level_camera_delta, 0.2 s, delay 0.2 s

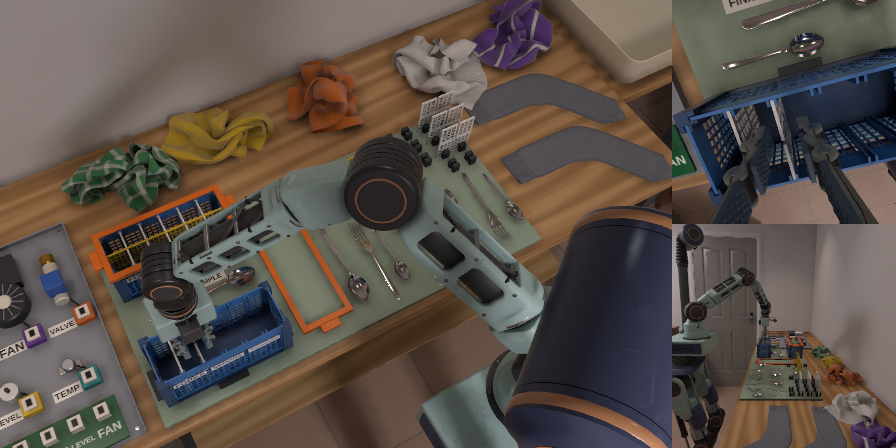R -221 1183 459, 0 100 1, 88 -1 48, 28. Base. Camera 2134, 2 86 51, 100 -2 0

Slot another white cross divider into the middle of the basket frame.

R501475502499501501500 B500500500
